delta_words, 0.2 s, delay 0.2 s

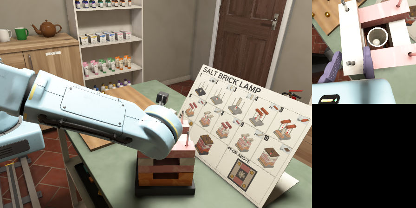R 1 370 526, -2 61 79, 100 -1 3, 49. Base. Camera 544, 1 46 89, 100 -2 0

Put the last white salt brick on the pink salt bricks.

R right 1 up 44 near 13 cw 2 B500500500
